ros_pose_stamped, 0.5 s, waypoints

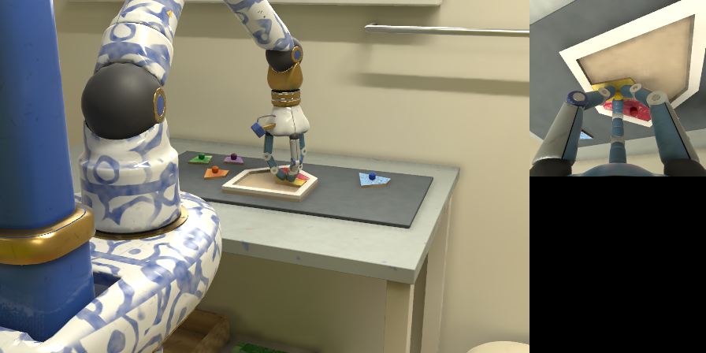R 544 -56 819, 2 -3 -100, 74 67 -1, 9, tips 0 -12 146, 11 6 146, -11 6 147. Base. Camera -668 -524 1240, 87 38 -31, 39 -92 -1
pose: {position: {x: 0.5436, y: -0.0560, z: 0.8193}, orientation: {x: 0.407, y: 0.913, z: -0.012, w: 0.014}}
gripper: {position: 0.0089}
thumb: {thumb_x: 0.0000, thumb_y: -0.0118, thumb_z: 0.1464}
index: {index_x: 0.0110, index_y: 0.0064, index_z: 0.1461}
middle: {middle_x: -0.0111, middle_y: 0.0065, middle_z: 0.1469}
base: {forward: 0.0000, left: 0.0000, turn_left: 0.000}

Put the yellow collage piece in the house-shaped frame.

pose: {position: {x: 0.5457, y: -0.0581, z: 0.8158}, orientation: {x: 0.407, y: 0.913, z: -0.012, w: 0.014}}
gripper: {position: 0.0142}
thumb: {thumb_x: 0.0000, thumb_y: -0.0149, thumb_z: 0.1469}
index: {index_x: 0.0144, index_y: 0.0077, index_z: 0.1465}
middle: {middle_x: -0.0136, middle_y: 0.0081, middle_z: 0.1472}
base: {forward: 0.0001, left: 0.0001, turn_left: 0.000}
